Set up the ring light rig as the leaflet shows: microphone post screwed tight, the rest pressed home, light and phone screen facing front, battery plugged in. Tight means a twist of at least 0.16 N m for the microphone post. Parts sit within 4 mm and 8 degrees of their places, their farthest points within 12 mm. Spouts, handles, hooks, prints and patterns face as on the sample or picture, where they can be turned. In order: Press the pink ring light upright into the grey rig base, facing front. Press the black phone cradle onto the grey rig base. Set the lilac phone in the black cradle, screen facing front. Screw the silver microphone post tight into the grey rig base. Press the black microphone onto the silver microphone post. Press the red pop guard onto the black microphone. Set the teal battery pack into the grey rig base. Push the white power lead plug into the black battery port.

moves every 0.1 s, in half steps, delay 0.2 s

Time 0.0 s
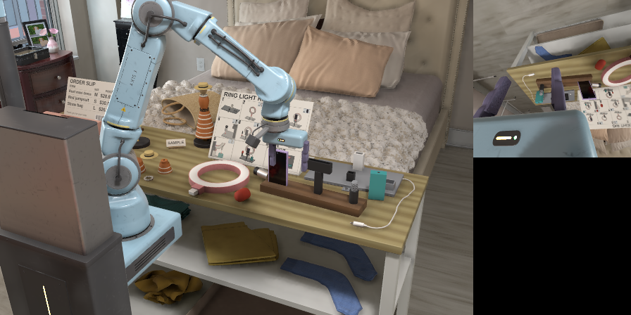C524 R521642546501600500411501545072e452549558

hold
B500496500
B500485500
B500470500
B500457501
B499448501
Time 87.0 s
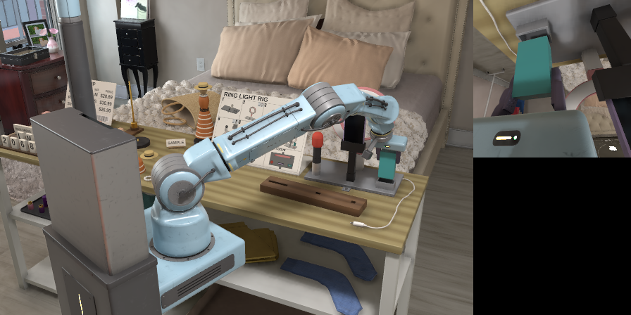C524 R612681634516594530411500546048e550609561

R501510498
R501520498499498502500
R500526500
R500526500
R500524500
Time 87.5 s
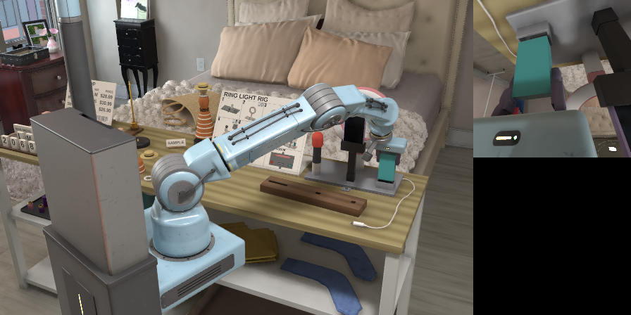C524 R612684633515594530411500545048e551612561

R500528500
R498522499
hold
hold
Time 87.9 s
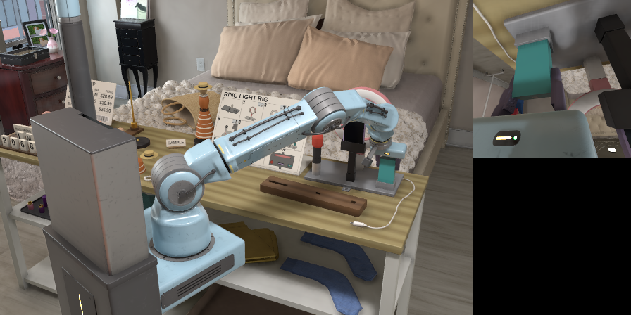C524 R612689634515594530411500545048e551614562

hold
R500516500
R500526500
R498534499
R500544500
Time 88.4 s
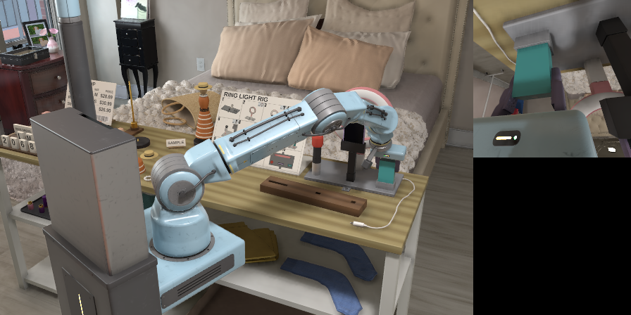C524 R612689633516594530411500545048e551614562

hold
R499546502
hold
hold
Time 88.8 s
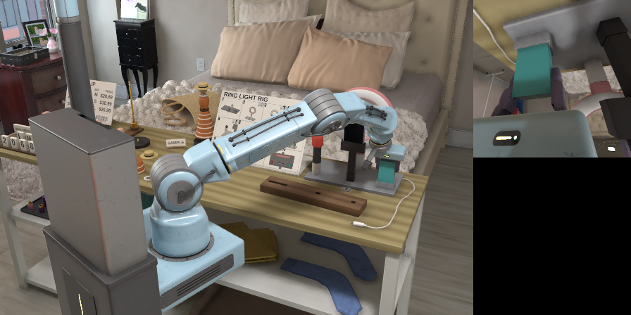C524 R612689633516594530411501545048e551614562

R499534502
R497522501
R497514501
R499508502499500502511
R497504501
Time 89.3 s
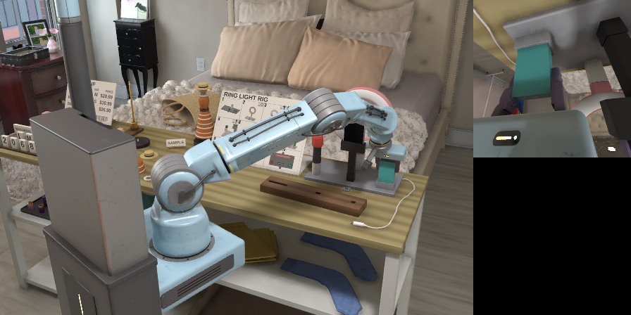C524 R612689633516594530411501545048e551614562

R497502501
R497496501499500502500
hold
hold
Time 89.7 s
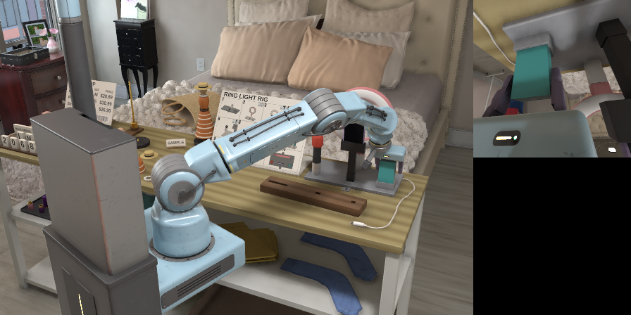C524 R612689634515594530411500545059e551614562

hold
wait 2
R495474493
R488448484
R484430475499502502500
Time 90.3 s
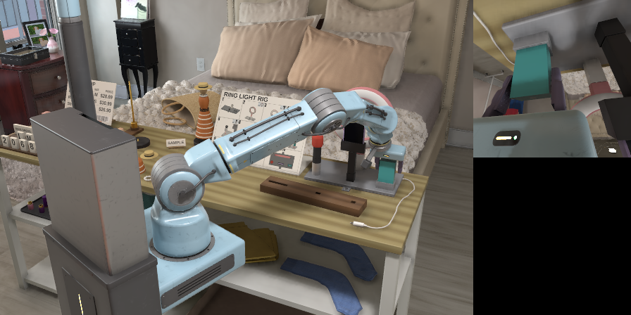C524 R611688633515594530411500545059e551612561

R484434468499506506497
R485462457495518518500e495472476
R486494448488528530496e503500486
R487522442485536540500
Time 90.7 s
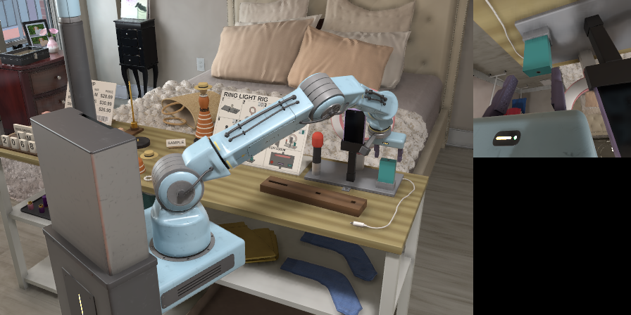C524 R608675626511595527414496551056e548601556

R487530438485540542500
R485534437484542544500
R484534438484542544495
R484532438484542544500
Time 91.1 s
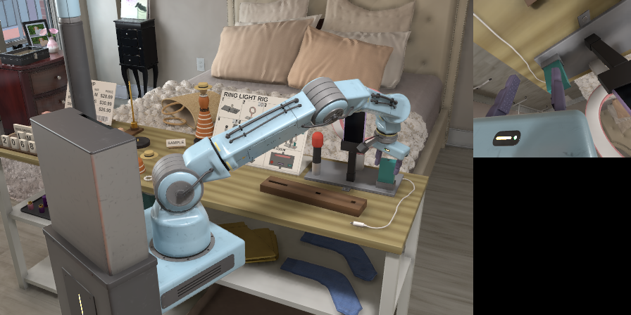C524 R605680613488598517436480574055e551606554

R485532437484540544500
R486532439484540544500
R485530441484542544495
R485528441484542544500
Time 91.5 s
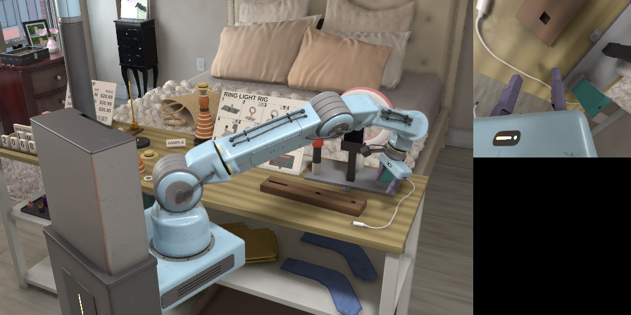C524 R602687600461591514471474592050e555616551

R488528440483540543500
R487528442484540544500
R486530444484540544495
R484530443485540542500
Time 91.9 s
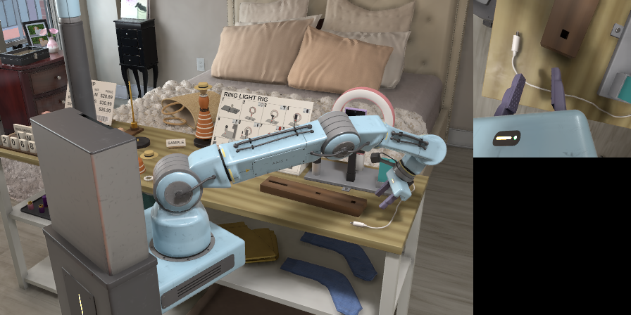C524 R599693587439577519509482598045e559628546

R482530451486538541500
R474530469490528531500
R471530490493516517500
R478518502
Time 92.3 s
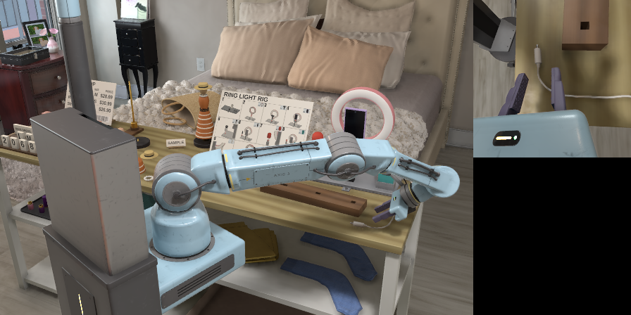C524 R595699577426560531538498593040e561636538

R494504499499502502500
hold
R500500500
hold
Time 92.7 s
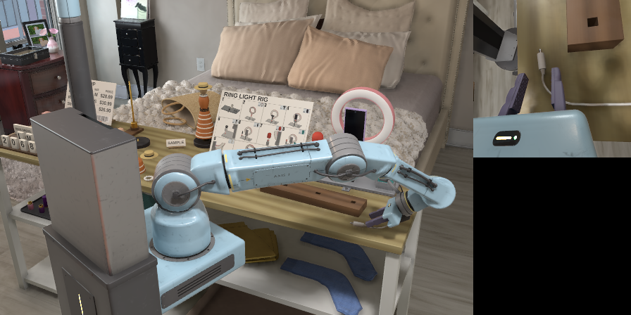C524 R592702577425558533541501591040e561635537

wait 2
R487510499500498500491e501496487
R473520499502496501485e498488487
R470520499503496499500e499484490
R475516504500498500495
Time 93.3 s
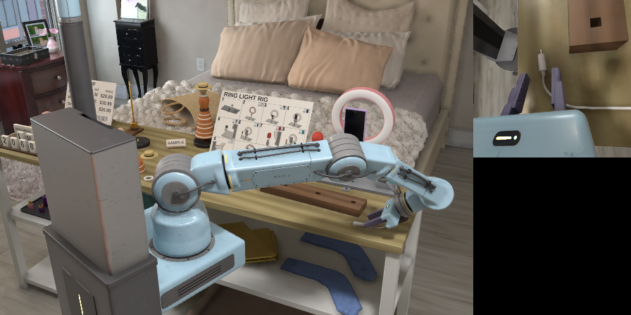C524 R589704577425558532540501592027e561634535

R484510500
R492506498500500500478
hold
R499500497
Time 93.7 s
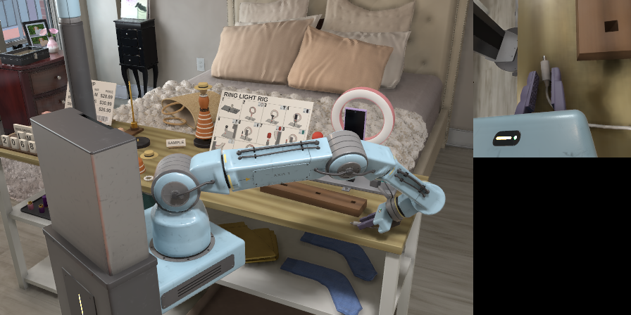C524 R585706577425558531539500592015e561632534

hold
hold
hold
R501470503499498497500
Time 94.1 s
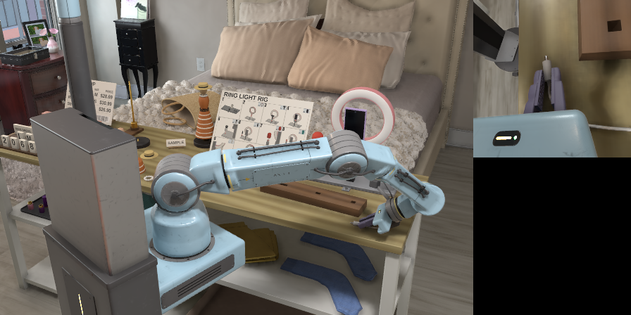C524 R585706577425558531539500592012e561632534

R503442506501496494500
R511436522502492480500
R521448537503484467500
R528456552502478455500
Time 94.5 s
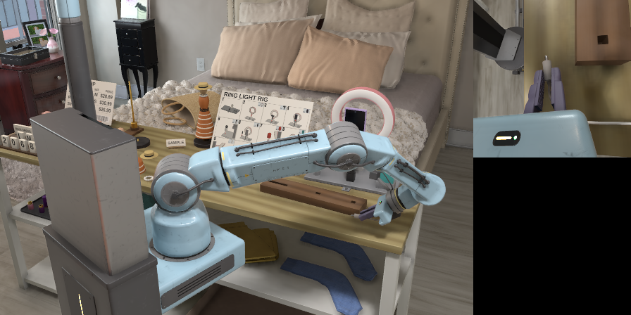C524 R586697579428563530536497593012e559623535

R534464558504476447500
R535466561505474446500
R536466562505474446500
R537464565505476446500
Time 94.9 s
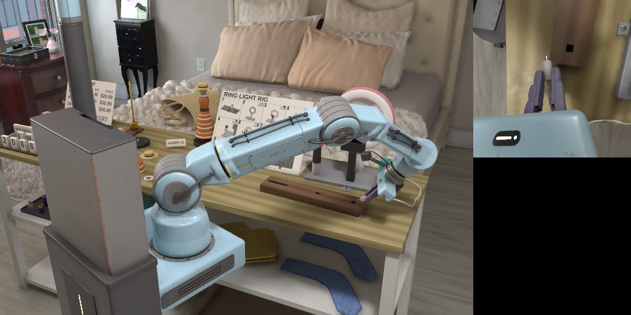C524 R593688590450584521515485598012e554609544

R536464562505476446500
R536464562504474445500e472454525
R538462563504476445500
R539460566506476444500
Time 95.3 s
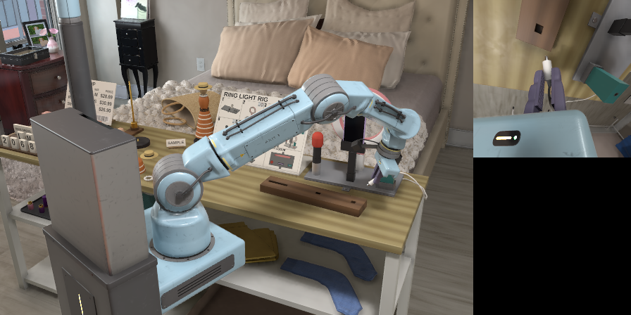C524 R601681604484597518488480597012e548599551

R537460565505474446500
R538460563505474446500
R535462564505476446500
R536466559504478447500
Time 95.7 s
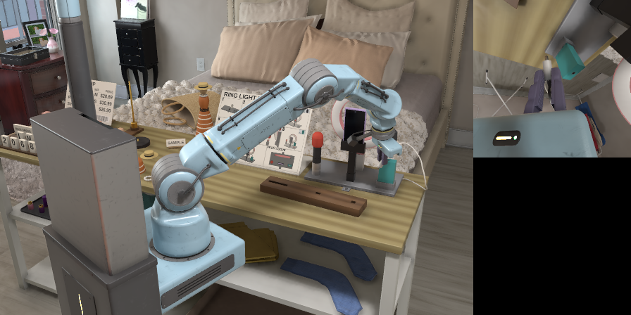C524 R609672618520595522463486592012e542591557

R530478553503480454500
R521502537504486468500
R510524519503492483500
R506524506
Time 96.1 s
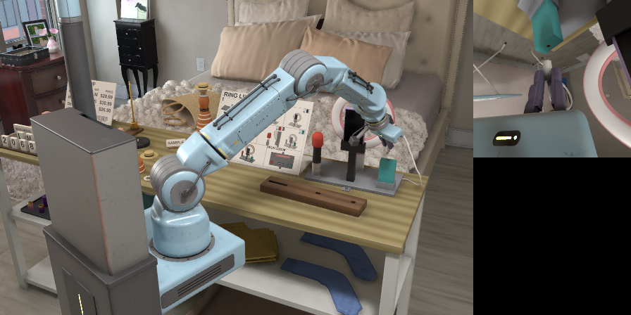C524 R615667630546583530447499585012e537589564

R502508501499500497500
hold
hold
hold
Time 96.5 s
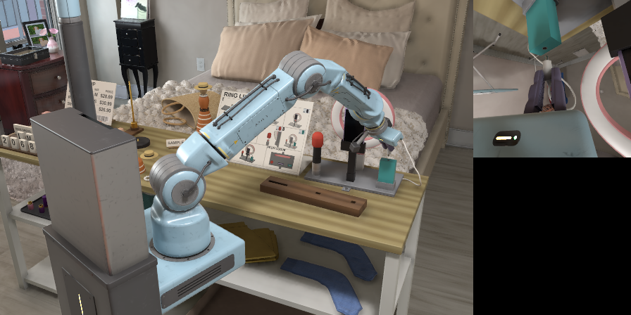C524 R616670631549582531446500584012e537590566

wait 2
R501512498
R501524498
R501530498
R501526498
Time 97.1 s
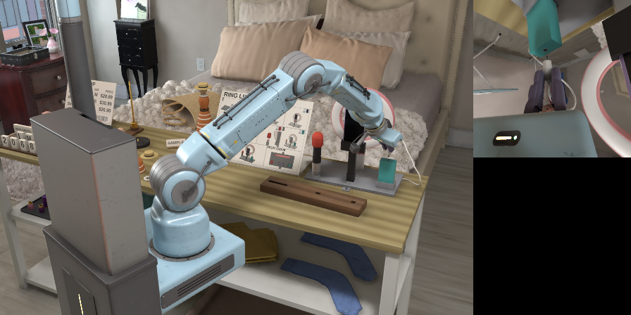C524 R616672630549582531446500584012e538591566

R501516498
R500512500500500500500
hold
hold
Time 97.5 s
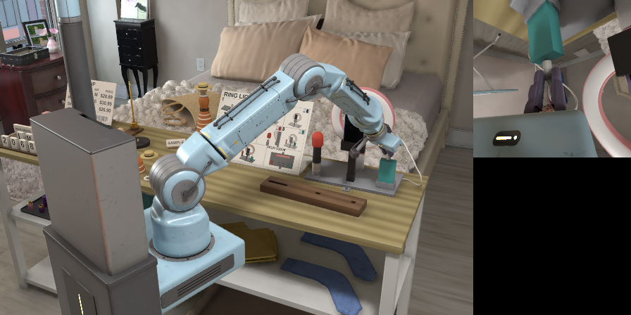C524 R616674630550581531446501584012e538592567

R501522498
R501532498
R501538498
R501544498
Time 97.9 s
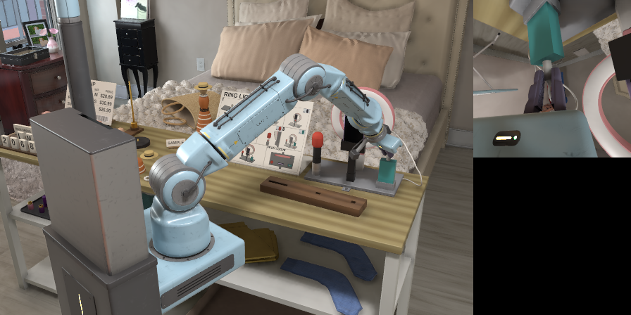C524 R616676630550580532446501584012e538593568

R500546500
hold
hold
R499534497
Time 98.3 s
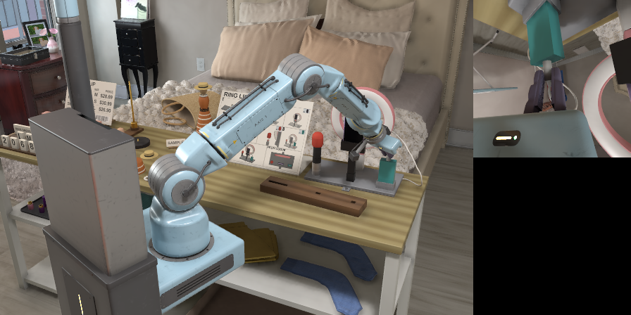C524 R616676630552579533446501584012e538593568

R501524498
R500516500
R498508499496500507513
R498506499
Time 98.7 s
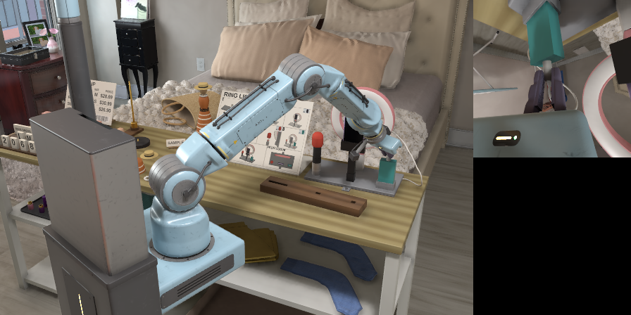C524 R616676631551580532446501584012e538593568

R500502500
hold
hold
hold
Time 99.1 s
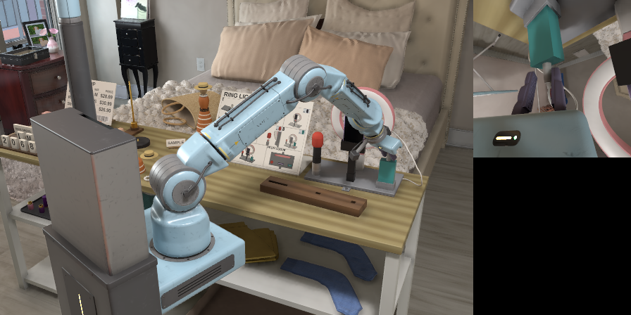C524 R616676631549582531446500584025e538593568

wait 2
R485478494
R471454486500500500510
R462430478
R463422477500500500530
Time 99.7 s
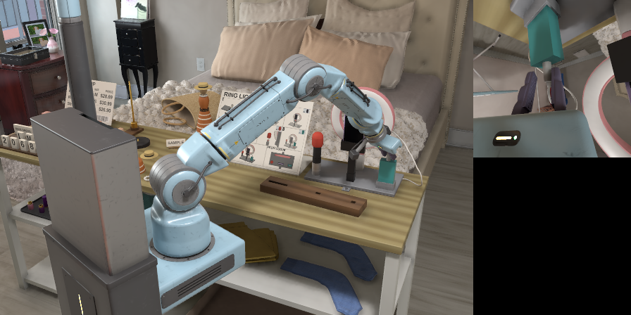C524 R614673630549582531446500584025e536588566

R465414476
R471414479500500500530
R478428483
R483448486e483472470
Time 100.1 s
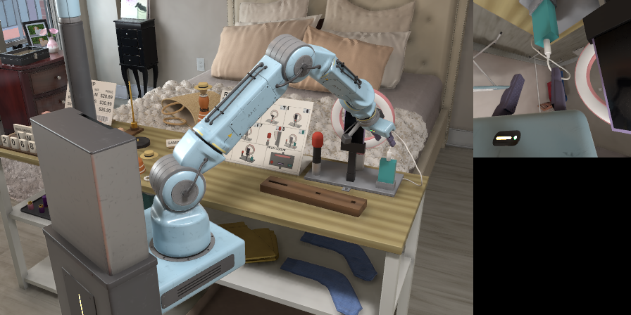C524 R606655625549581531446500584060e527574559

R491472492e493486480
R499492497e499496493
hold
hold
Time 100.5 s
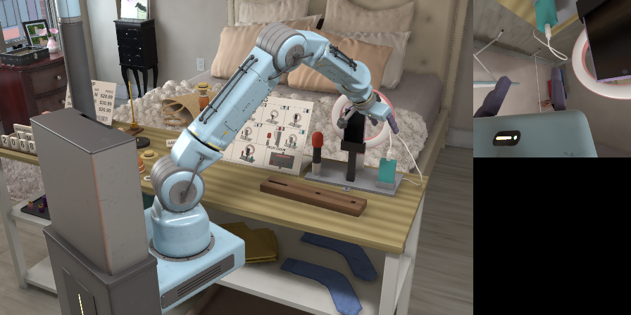C524 R603646622549581531446500584071e524570555

hold
hold
hold
hold
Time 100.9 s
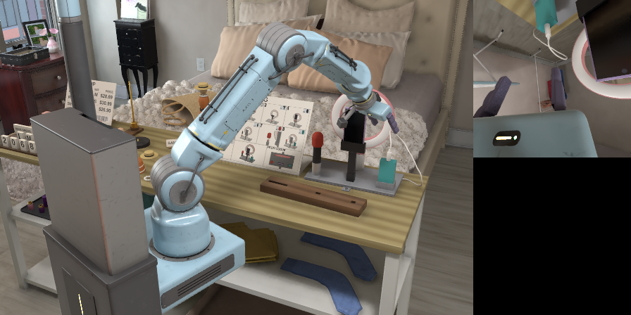C524 R603646622549581531446500584071e524570555

hold
hold
hold
hold
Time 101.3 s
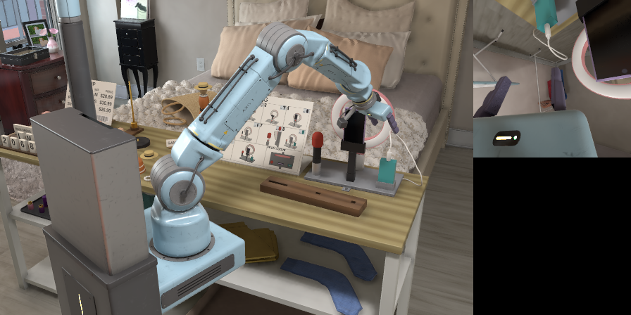C524 R603646622549581531446500584071e524570555

done
